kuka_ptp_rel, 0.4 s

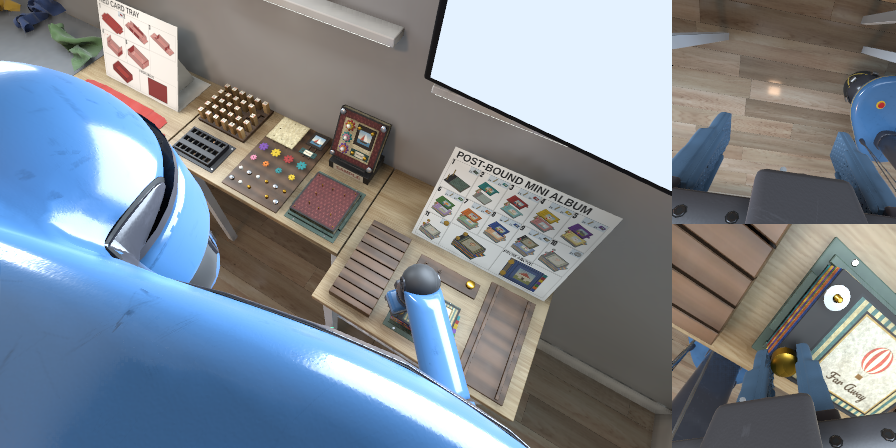R joints -39 -1 92 0 -91 -9, 353 4 77, 0 0 -100, 75 -67 0, 24. L joints 70 27 76 0 -103 -70, 258 698 200, 0 0 -100, 0 -100 0, 94. Torso joints 831. Base. Camera 85 35 938, 40 25 -88, 54 -84 0

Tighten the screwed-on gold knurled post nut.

R: PTP_REL {A1 -0.12, A2 -0.14, A3 0.16, A4 0.01, A5 -0.06, A6 44.85}
R: GRIP(0.4)
L: PTP_REL {A1 0.05, A2 -0.02, A3 0.05, A4 0.03, A5 -0.02, A6 -0.05}
